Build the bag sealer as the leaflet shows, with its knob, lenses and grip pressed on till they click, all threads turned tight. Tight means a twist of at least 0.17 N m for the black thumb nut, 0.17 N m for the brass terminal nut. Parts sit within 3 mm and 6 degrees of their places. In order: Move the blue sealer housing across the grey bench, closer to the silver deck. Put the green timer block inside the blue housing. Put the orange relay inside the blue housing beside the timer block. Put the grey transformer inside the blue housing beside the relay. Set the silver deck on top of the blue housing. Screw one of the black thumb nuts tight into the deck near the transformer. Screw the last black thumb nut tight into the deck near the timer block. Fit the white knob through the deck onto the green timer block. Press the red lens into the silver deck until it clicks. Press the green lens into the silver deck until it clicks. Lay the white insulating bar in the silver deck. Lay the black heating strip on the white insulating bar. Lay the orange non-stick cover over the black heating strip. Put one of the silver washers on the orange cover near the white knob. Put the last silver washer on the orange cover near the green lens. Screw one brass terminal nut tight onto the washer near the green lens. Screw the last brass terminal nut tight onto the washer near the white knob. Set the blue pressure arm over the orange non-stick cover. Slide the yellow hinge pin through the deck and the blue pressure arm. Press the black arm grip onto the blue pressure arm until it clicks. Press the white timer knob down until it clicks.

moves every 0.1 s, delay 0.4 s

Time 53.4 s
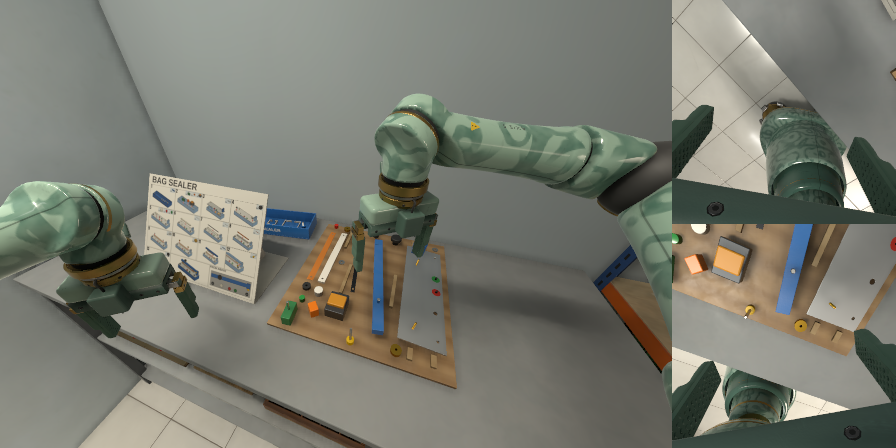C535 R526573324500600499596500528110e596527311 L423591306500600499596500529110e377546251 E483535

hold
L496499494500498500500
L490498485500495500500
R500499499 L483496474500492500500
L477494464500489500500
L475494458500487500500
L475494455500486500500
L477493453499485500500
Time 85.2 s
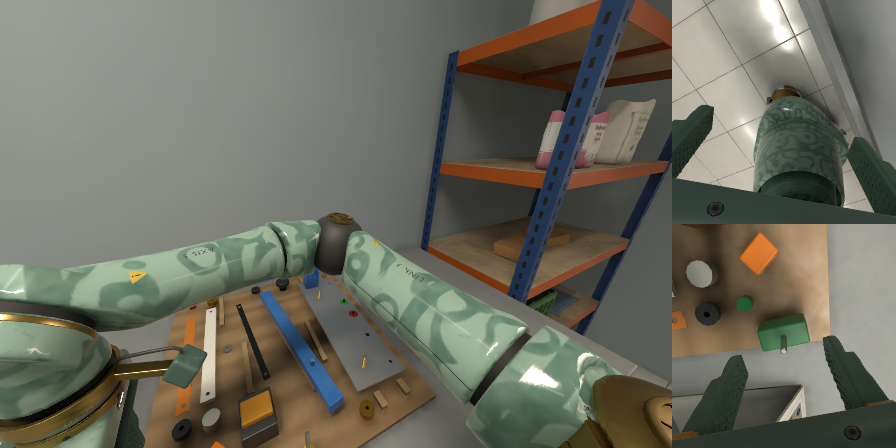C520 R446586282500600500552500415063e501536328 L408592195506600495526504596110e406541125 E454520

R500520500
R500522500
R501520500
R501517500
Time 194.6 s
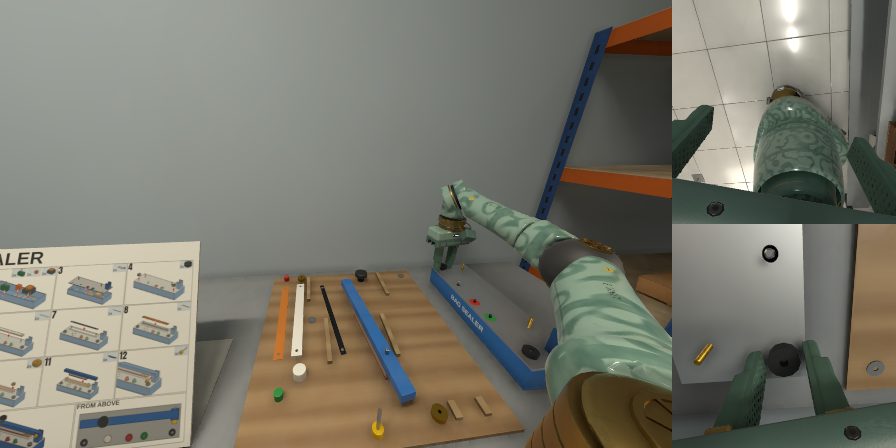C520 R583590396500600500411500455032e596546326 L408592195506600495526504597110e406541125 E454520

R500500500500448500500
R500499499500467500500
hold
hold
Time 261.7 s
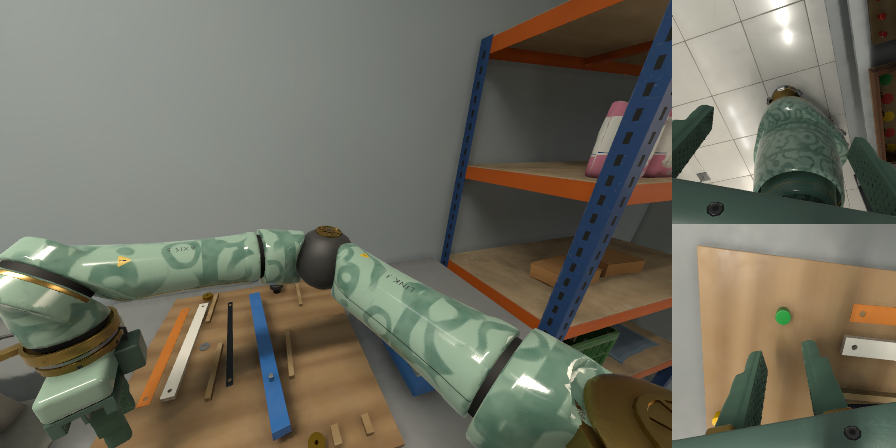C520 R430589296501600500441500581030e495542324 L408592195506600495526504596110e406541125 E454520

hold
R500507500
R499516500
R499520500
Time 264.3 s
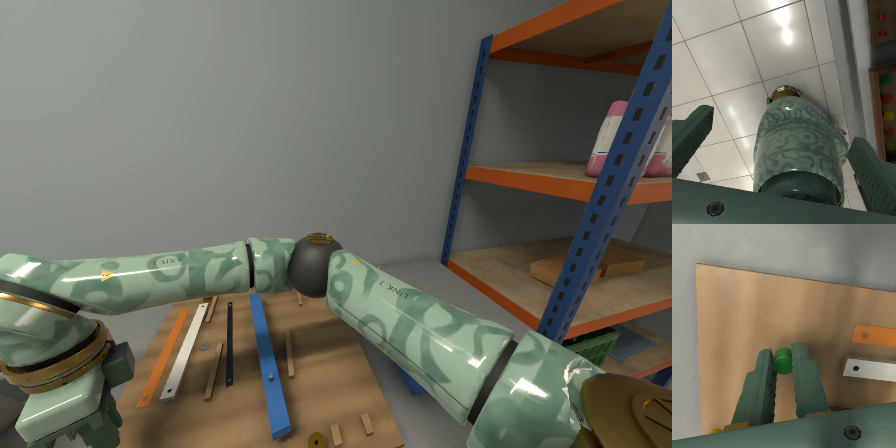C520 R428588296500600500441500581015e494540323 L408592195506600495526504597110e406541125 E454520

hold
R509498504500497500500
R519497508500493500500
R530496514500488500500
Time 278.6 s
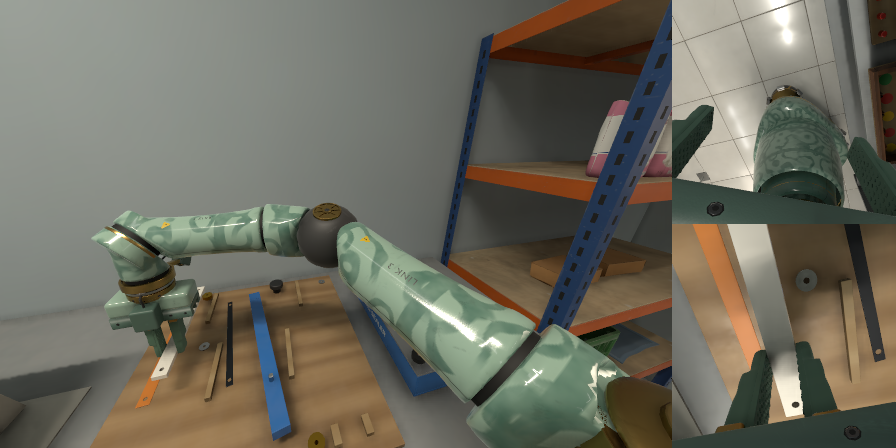C520 R427587328500600499597500526021e499529324 L408592195506600495526504597110e406540125 E454520

R500499500
hold
R502498500501501501500
R506497502501504501500
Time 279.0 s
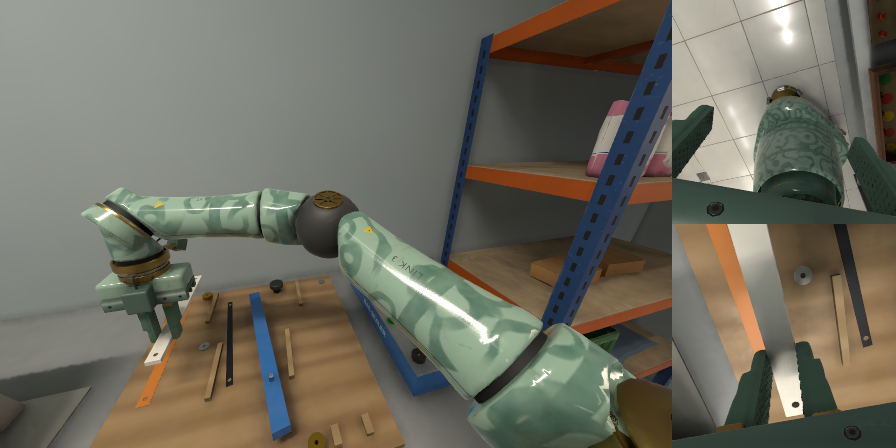C520 R427582327501600499597500526021e499526323 L408592195506600495526504596110e406540125 E454520

R511496505500508500500
R517495508500512500500
R522493511500516500500
R525491512500518500500
R526491512500519500500
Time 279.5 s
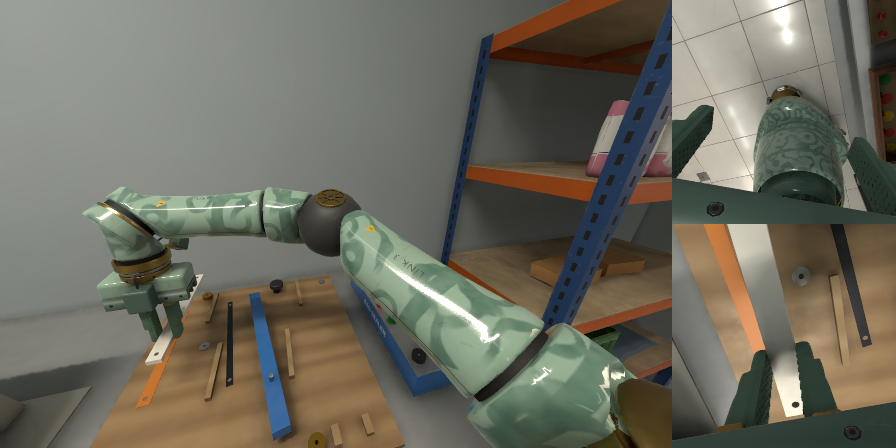C520 R429581328500600500598500522021e501526325 L408592195506600495526503596110e406540125 E454520

R526492512500519500500
R526492513500519499500
R526492513500519499500
R525492512500518500500
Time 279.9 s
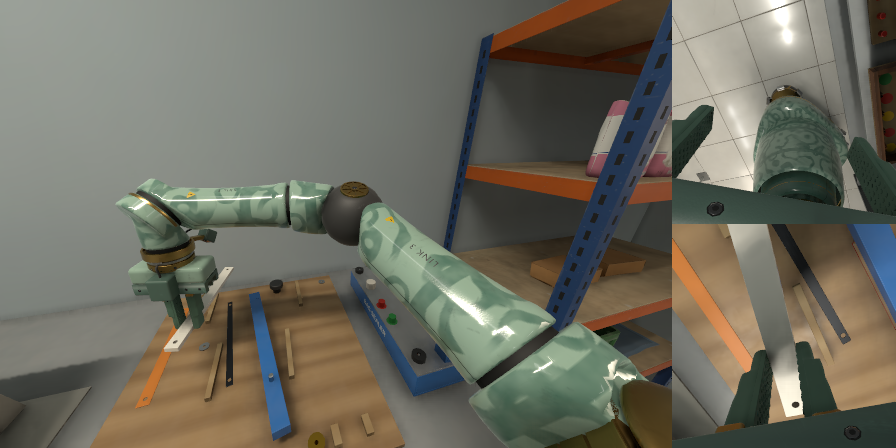C520 R438578333499600500600501497021e512523331 L408592195506600495526503597110e406540125 E454520

R526493512500518500500
R526493512500519500500
R526495512500519500500
R526495513500519500500
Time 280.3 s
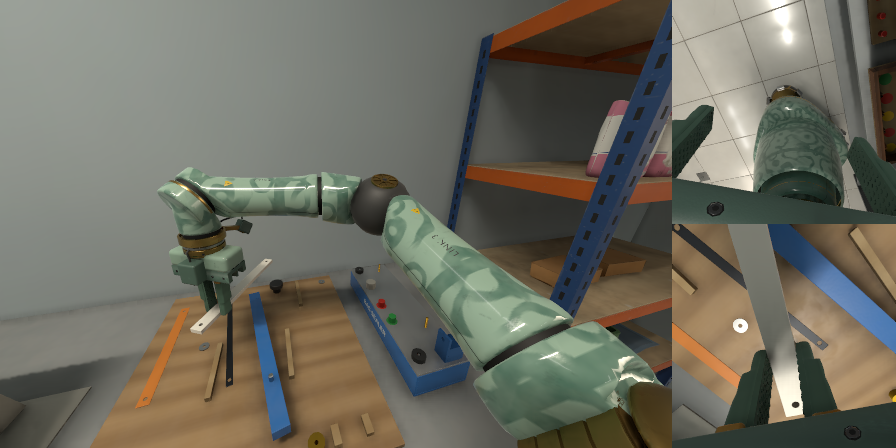C520 R449575338500600500595500469021e523522335 L408592195506600495526503597110e406540125 E454520

R524496512500519500500
R523497511500518499500
R522498510500518499500
R521497510500519500500
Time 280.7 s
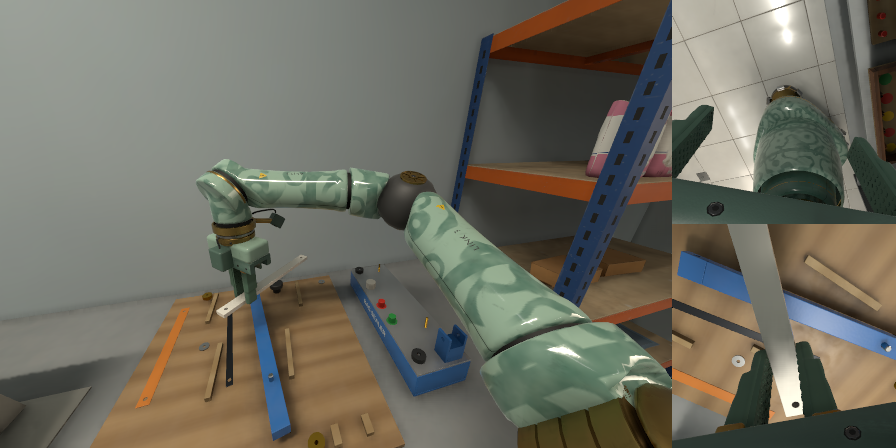C520 R460573343499600500582501443021e534522338 L408592195506600495526503597110e406540125 E454520

R521498510500519500500
R521498510500519500500
R521499510500518500500
R521499510500518500500
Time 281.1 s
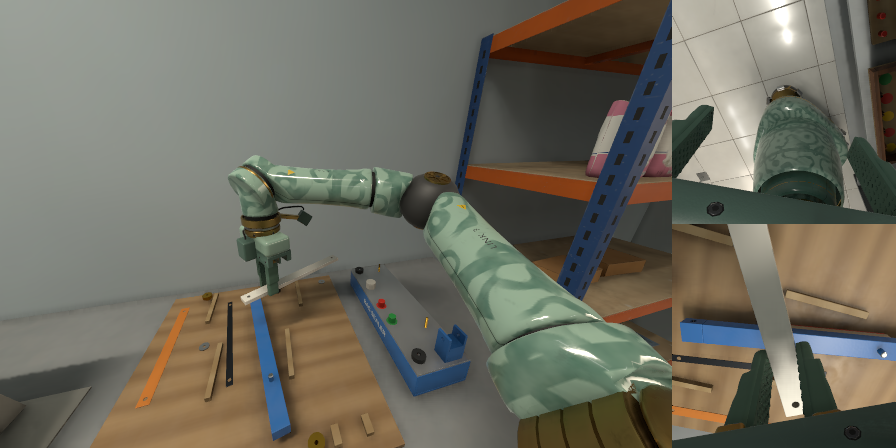C520 R470572348500600500563500422021e543523340 L408592195506600495526503597110e406540125 E454520

R521500510500519500500
R521499510500519499500
R522499510500518499500
R522499510500518500500
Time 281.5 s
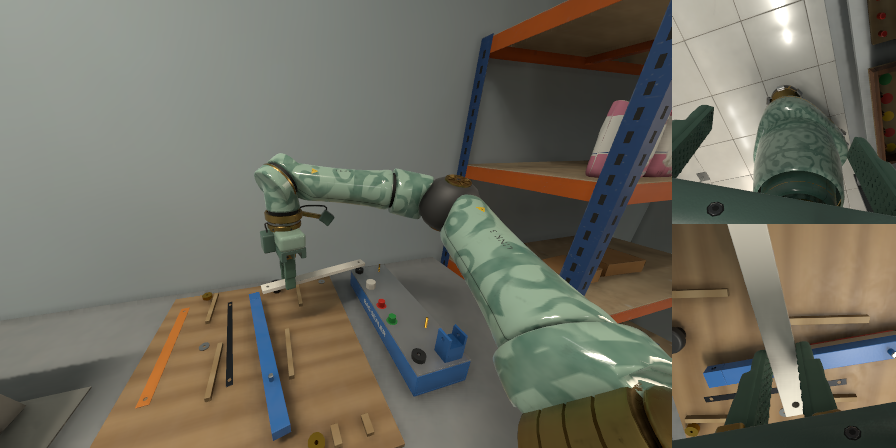C520 R479572353499600500538500408021e551524340 L408592195506600495526503597110e406540125 E454520

R521499510500519500500
R521499510500519500500
R521500510500519500500
R521500510500519499500
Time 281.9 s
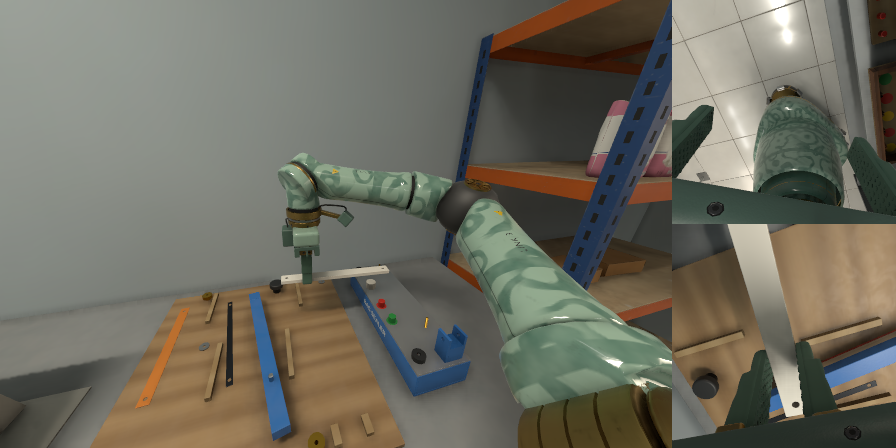C520 R489572357500600500511500401021e559526340 L408592195506600495526503597110e406540125 E454520

R521499510500519499500
R521499510500518500500
R522499510500518500500
R522499510500519500500
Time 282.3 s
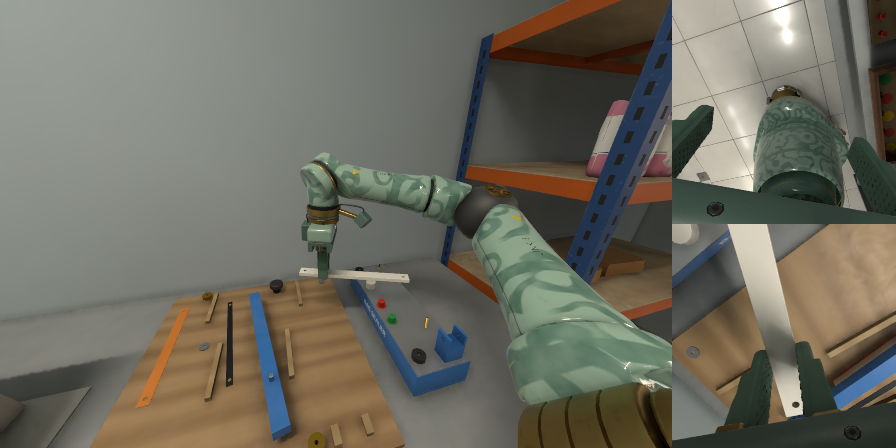C520 R498572361499600500482500402021e566528339 L408592195506600495526503597110e406540125 E454520

R521499511500519499500
R521499510500519499500
R521499510500519500500
R522499510500518500500
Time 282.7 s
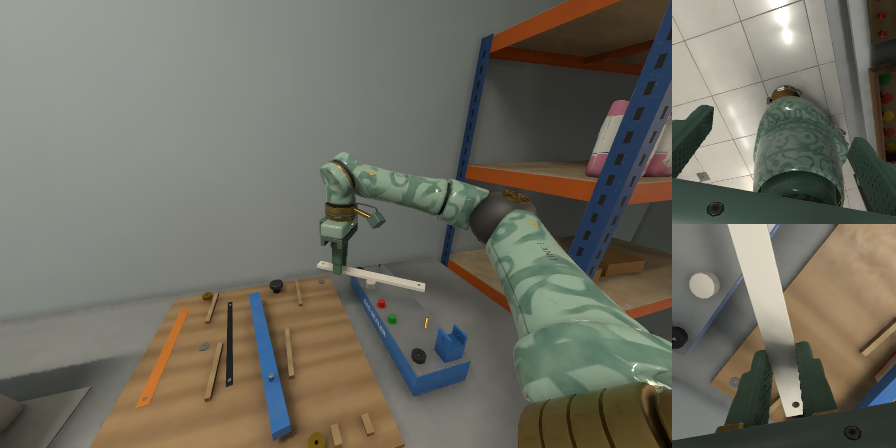C520 R507572366499600500455500411021e573531337 L408592195506600495526503597110e406540125 E454520

R521499510500518500500
R521500510500519499500
R521499510500519499500
R521499510500519500500
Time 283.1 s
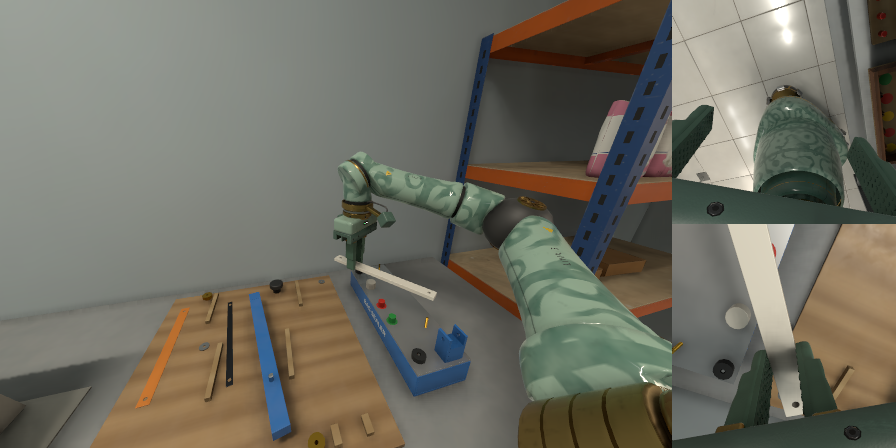C520 R516572370499600500431500428021e578533336 L408592195506600495526503597110e406540125 E454520

R521499510500518500500
R522501510500518500500
R523510511500514500500
R523519511500509500500
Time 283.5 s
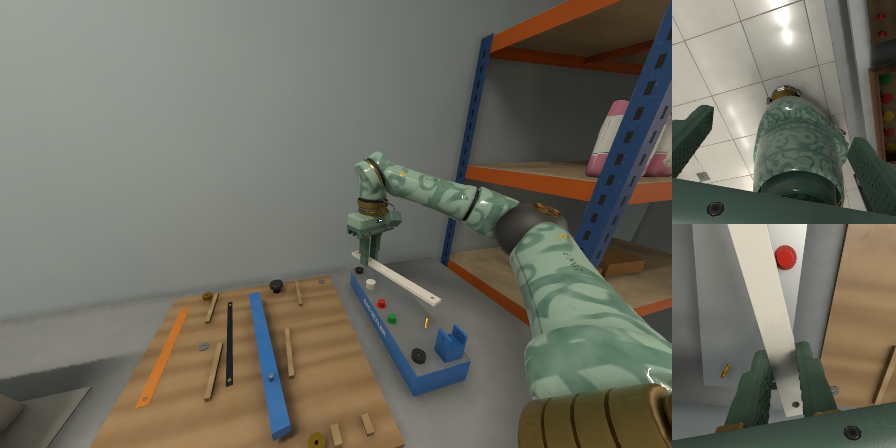C520 R525572375500600500413500450021e583535334 L408592195506600495526504597110e406540125 E454520

R516523508500505499500
R507521503
R502513500
hold
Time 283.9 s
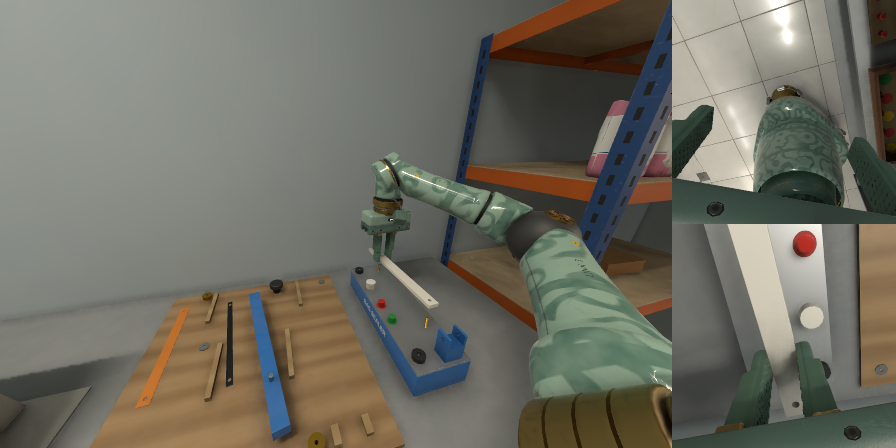C520 R535575380500600500404500471021e587538332 L408592195506600495526503597110e406540125 E454520

hold
hold
R499502503
R498504507499500500500
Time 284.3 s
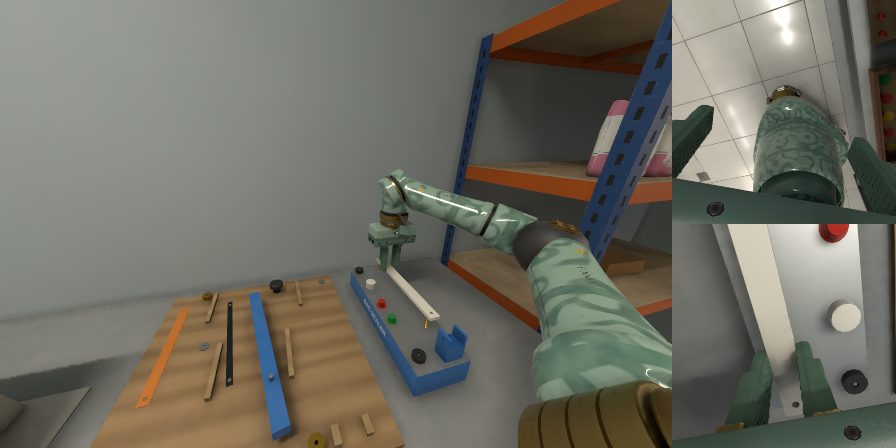C520 R538582381501600500403501474021e589541331 L408592195506600495526504597110e406540125 E454520

R499505506
R500505502
R500506499
R500506499
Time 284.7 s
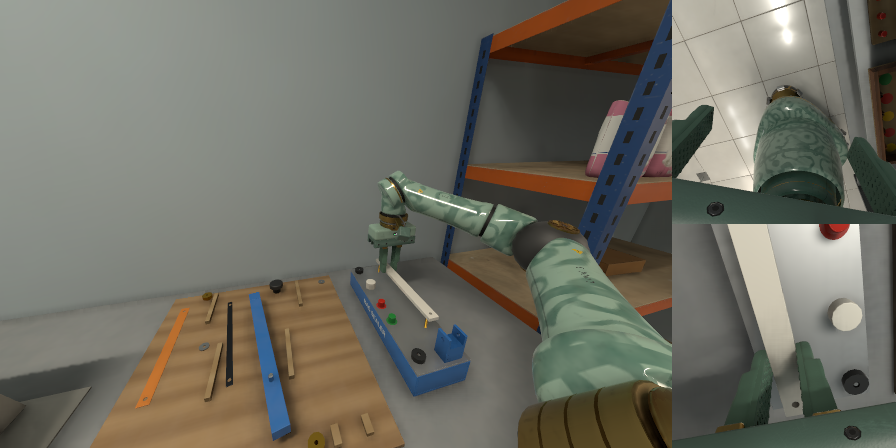C520 R538583383501600500403501474021e587540332 L408592195506600495526504597110e406540125 E454520

R500506500
R501505500
hold
R500500499
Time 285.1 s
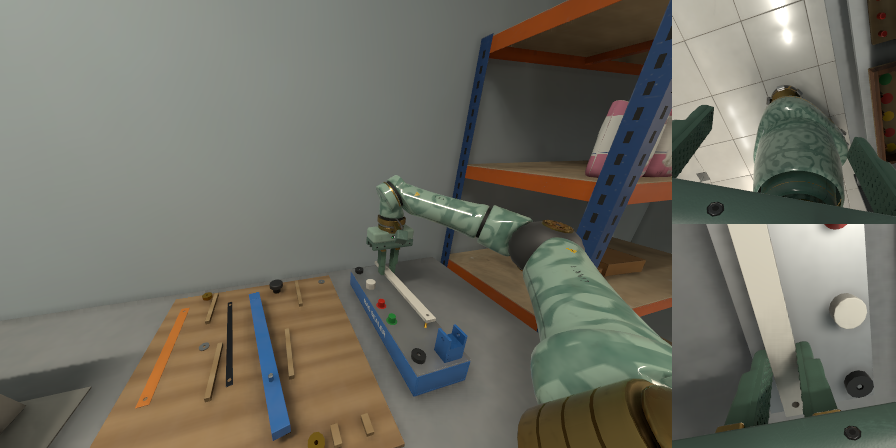C520 R537586383501600500403501474021e587541332 L408592195506600495526504596110e406540125 E454520

hold
hold
hold
hold
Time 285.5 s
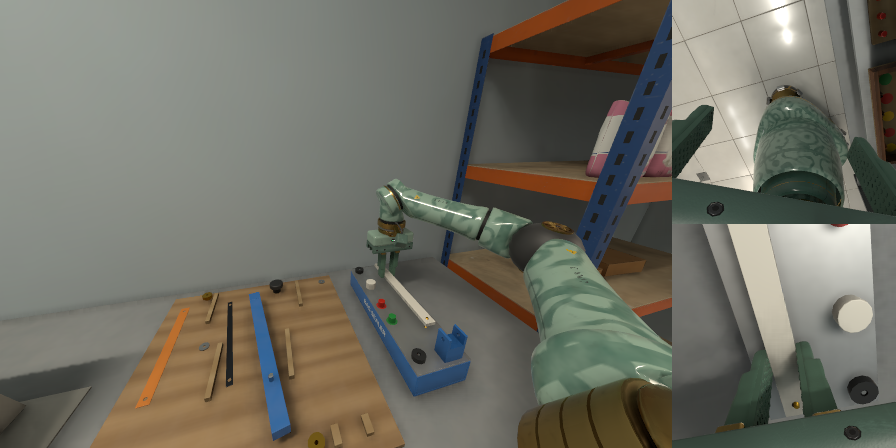C520 R537588383501600500403500474021e587541332 L408592195506600495526504597110e406540125 E454520

R500504499
R500509499
R501508500
R501505500500500500510
R500502500500500500509
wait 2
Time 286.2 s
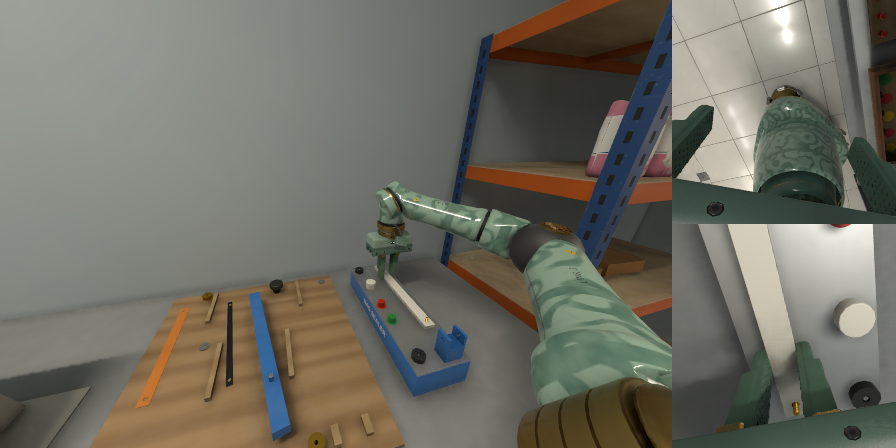C520 R537590383501600500403500474021e588542332 L408592195506600495526504596110e406540125 E454520

R501498499
R501488499
R500477499
R495466496500499500500
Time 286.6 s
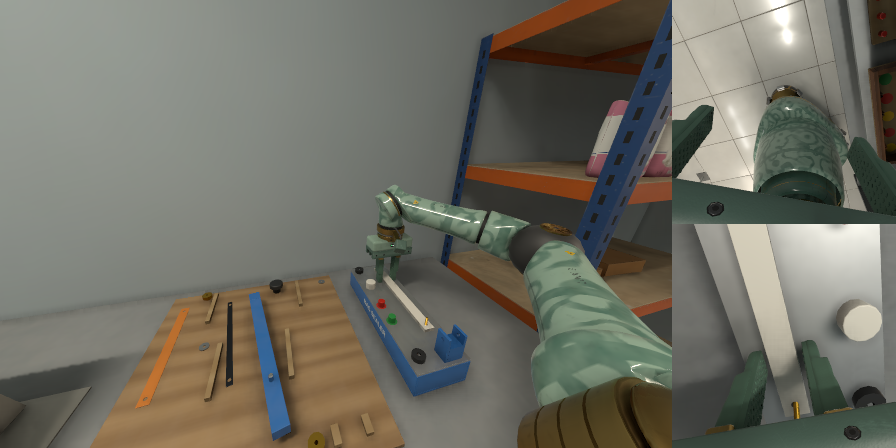C520 R537591383501600500403501474030e587542332 L408592195506600495526504597110e406540125 E454520

R490462493500497500500
R486472491500491500500e492487502
R485488491500485500500e493490502
R485497490500482500500
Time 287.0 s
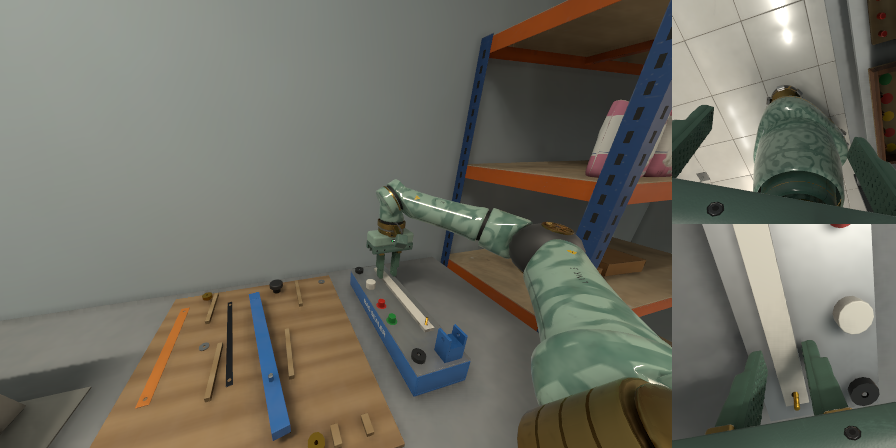C520 R537585383500600500403500474030e587540333 L408592195506600495526504597110e406540125 E454520

R484500490500482500500
R483499490500482500500
R483499489500482500500
R484499490500482500500
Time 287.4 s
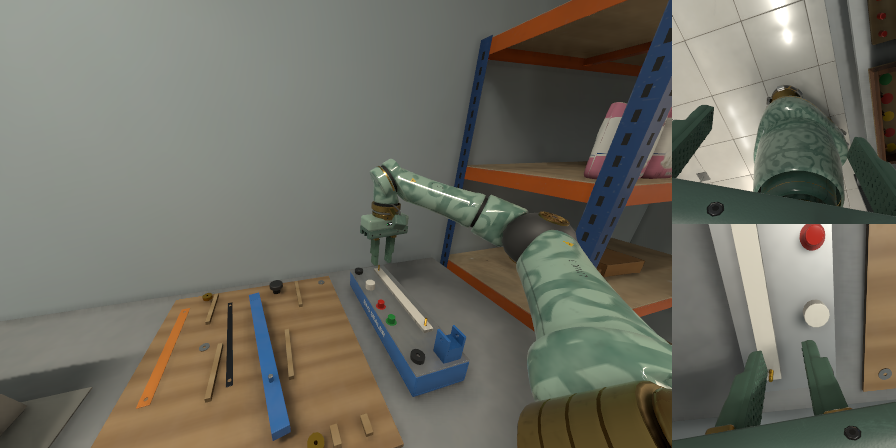C520 R531576380500600500409500459030e583537334 L407593195506600495526504596110e406541126 E454520

R484500490500482500500
R484500490500482500500
R483499490500482500497
R483499489500482501497
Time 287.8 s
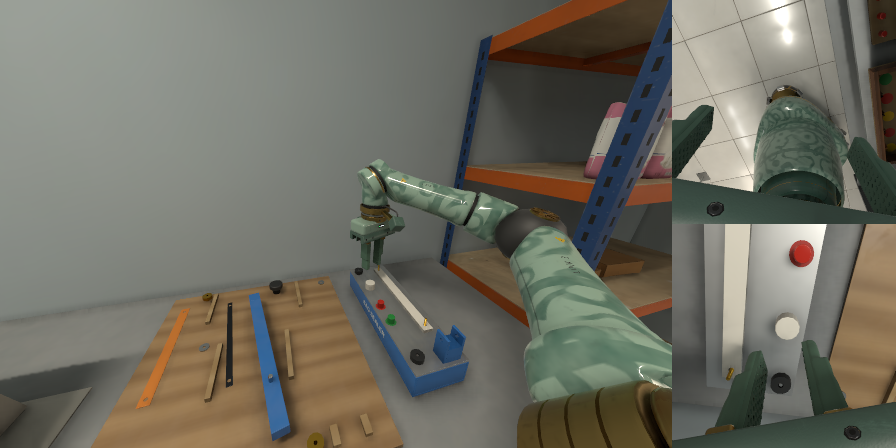C520 R523576375501600500424501435030e580536335 L408593195506600495526504596110e406541126 E454520

R484500489500482501500
R484500490500482500500
R484500490500482500500e490493502 Le500500501
R484500490500482500500
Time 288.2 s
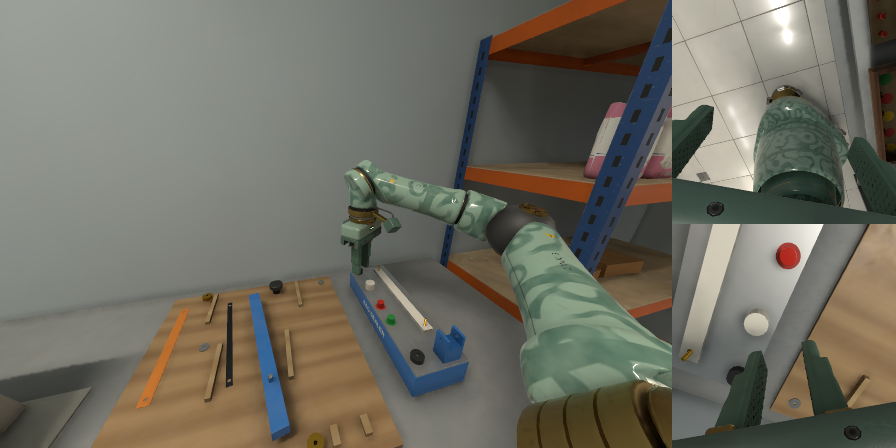C520 R516576371501600500444501417027e577534337 L408593195506600495526504596110e406541126 E454520

R484500490500482500500
R484501490500482500500
R483501490500482501500
R484501490500482501500
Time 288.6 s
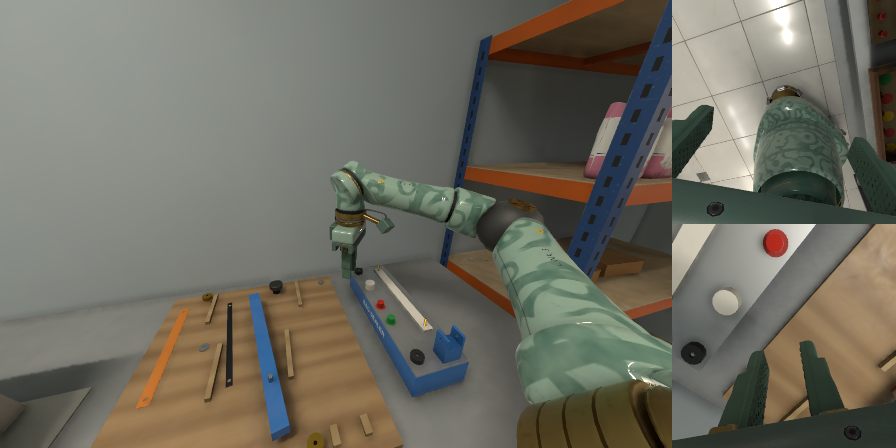C520 R509576367501600500469500405027e573532338 L408593195506600495526504596110e406541125 E454520

R485501491500483500500
R491500494500489500500
hold
hold
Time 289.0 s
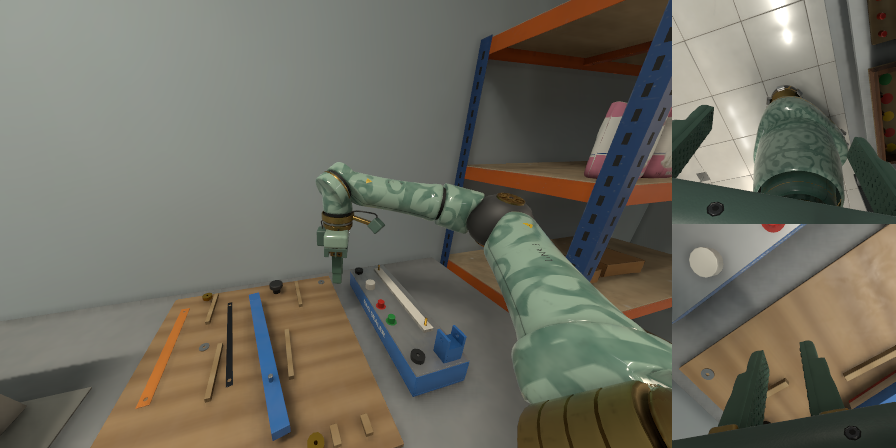C520 R501577363500600500496500400027e568530339 L408592195506600495526504596110e406541125 E454520

hold
R494501496500493500500
R487502492500485500500
R484502490500482500500
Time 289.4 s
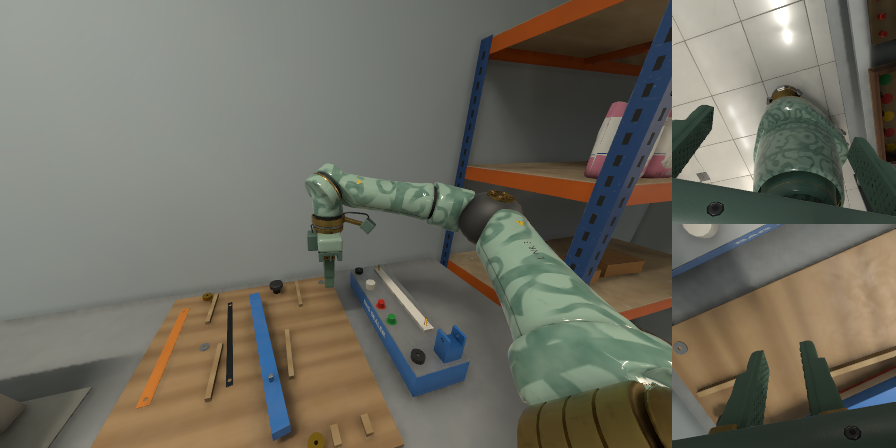C520 R498577361500600500509500400027e566530339 L408593195506600495526504596110e406541125 E454520

R485502490500482500500
R485502490500481500500
R485502490500481500500
R485502490500482500500
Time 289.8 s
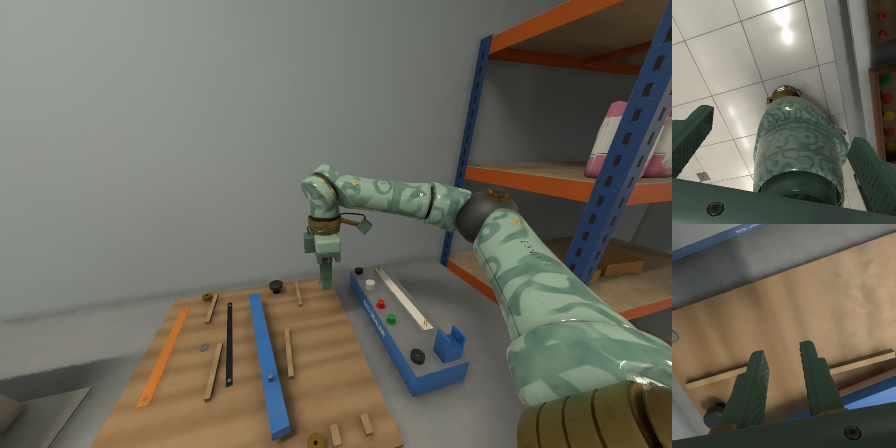C520 R494577359500600500524500403027e563529340 L408593195506600495526504597110e406541125 E454520

R485502490500482500500
R485503491500482500500
R485503491500482500500
R485503490500482501500
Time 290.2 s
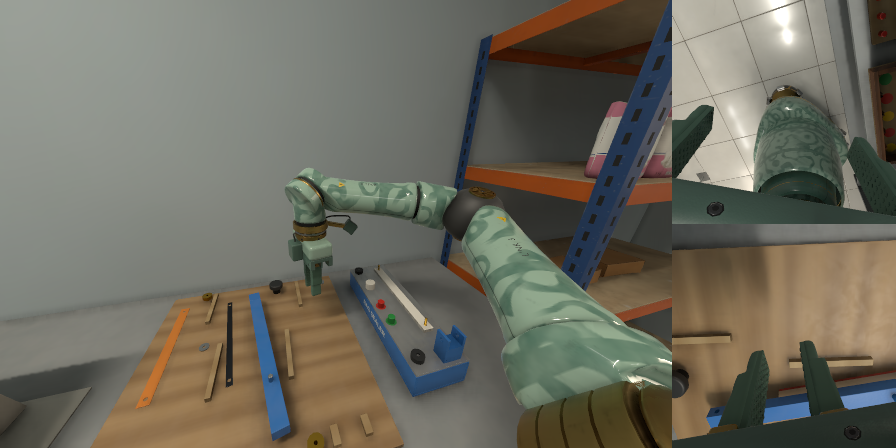C520 R488579355501600500550500413027e557528341 L408593195506600495526504596110e406541125 E454520

R485502490500482501497
R485502490500482500500
R484502491500482500500
R485503491500482500500
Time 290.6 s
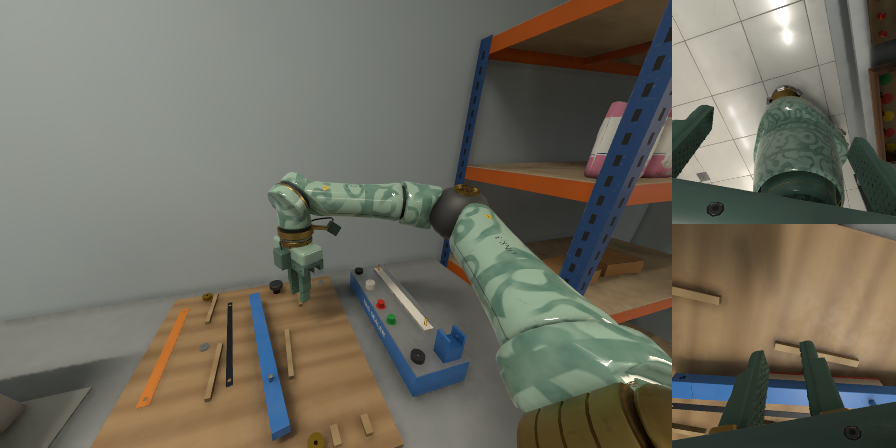C520 R481580351501600500572500430027e551528341 L408593195506600495526504596110e406541125 E454520

R485503490500482500500
R485502490500482500500
R485502491500482501500
R485502491500482501500
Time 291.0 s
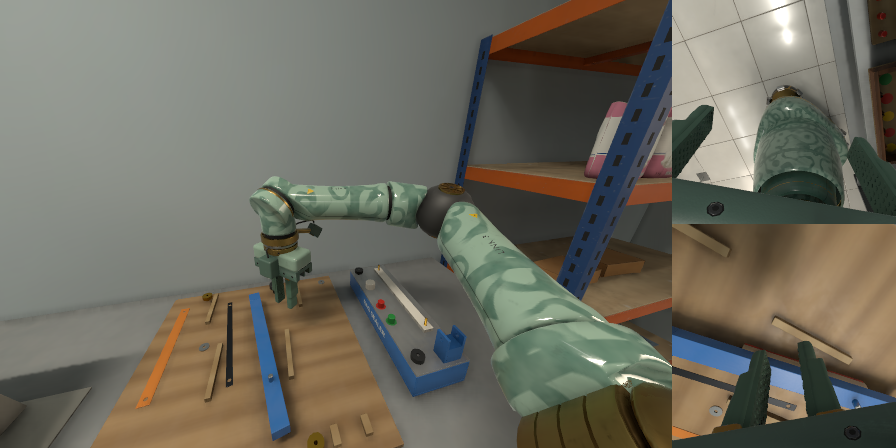C520 R474581347500600500588500452024e545527341 L408593195506600495526504596110e406541125 E454520

R485503490500482500500
R485503490500482500500
R485503490500482500500
R485502490500482500500
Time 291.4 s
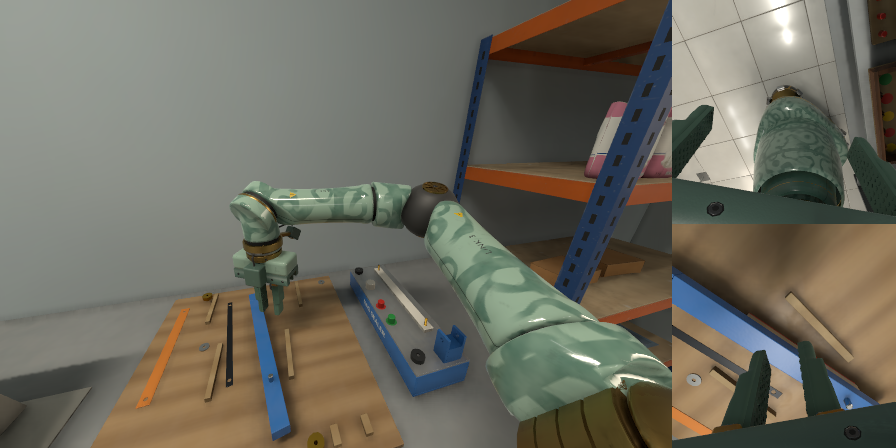C520 R467583343500600500598500478024e539527340 L408593195506600495526504596110e406541125 E454520

R485502491500482500500
R485502491500482500500
R485504490500482500500
R483509489500485501500
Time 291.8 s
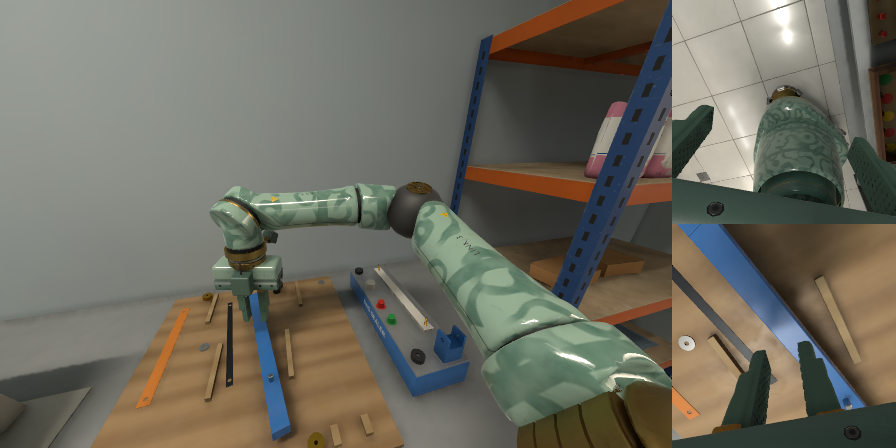C520 R460584339500600500600500506024e531526339 L408592195506600495526504596110e406541125 E454520

R483515489500489501500
R487519492500494500500
R493520496
R498513499
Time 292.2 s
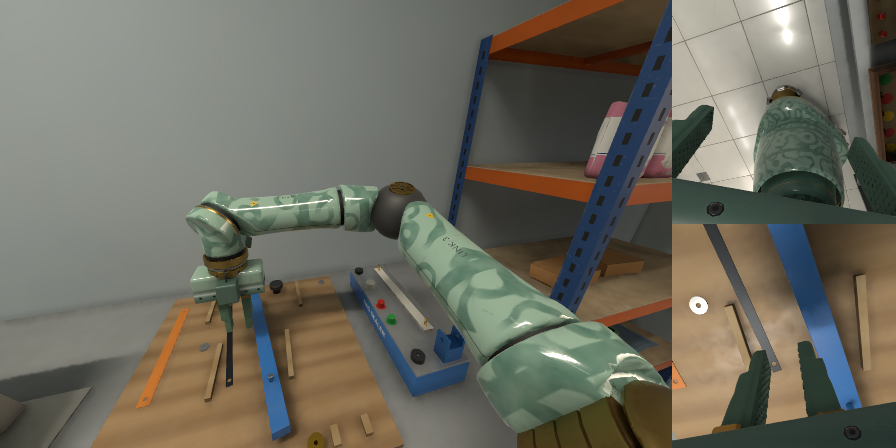C520 R453586335501600500595500532024e524527337 L408593195506600495526504596110e406541125 E454520

hold
hold
hold
R497503507
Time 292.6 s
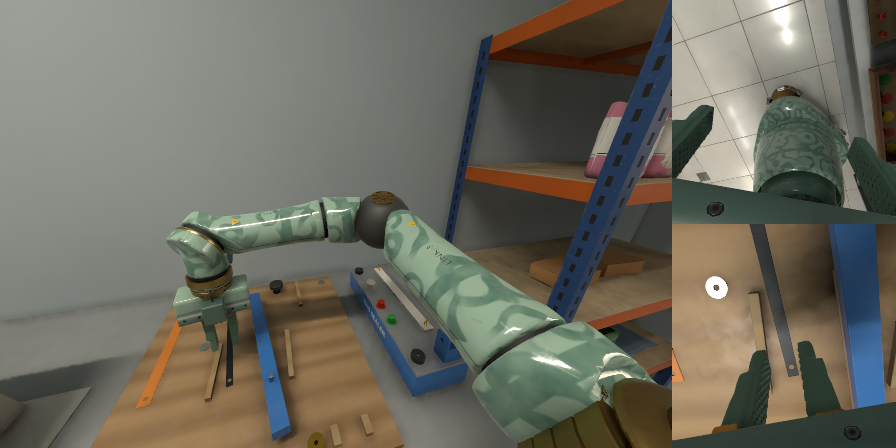C520 R449594332501600500592499540024e520531337 L408593195506600495526504596110e406541125 E454520

R494507515
R492511521
R491513524
R491514523
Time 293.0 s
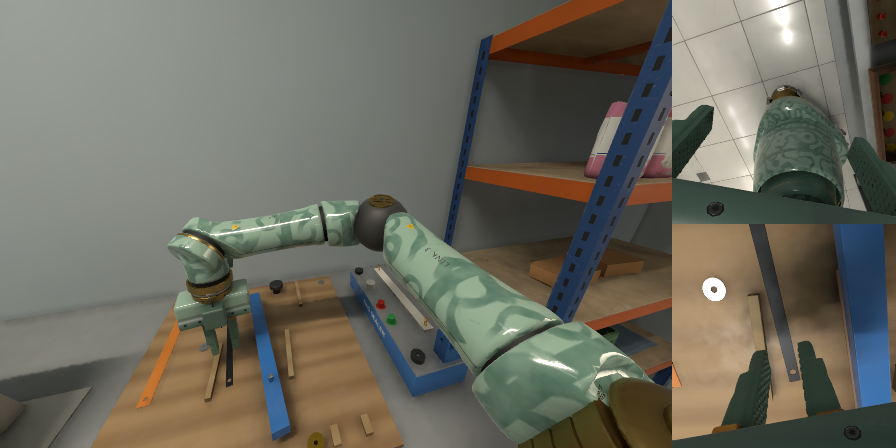C520 R448595333500600500592500539024e519531337 L408593195506600495526503597110e406541125 E454520

R492513518501501501500
R496511511
R499511504501500500485
hold
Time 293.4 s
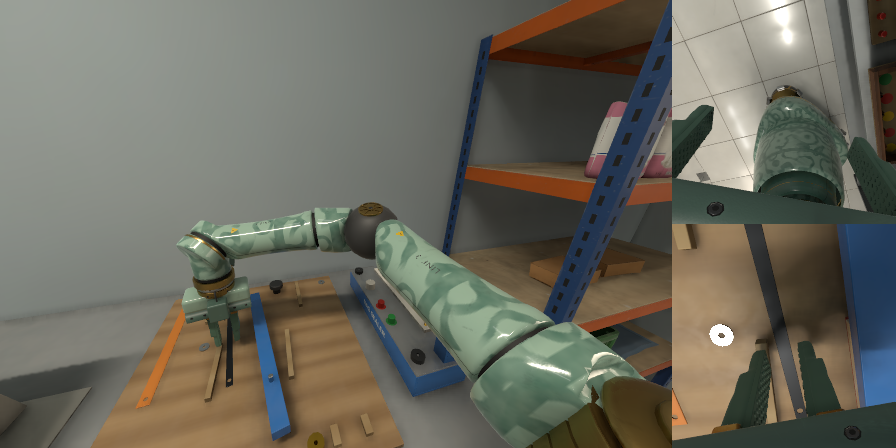C520 R444601343501600499592500539024e515535336 L408592195506600495526504596110e406541125 E454520

R502511503
hold
hold
hold
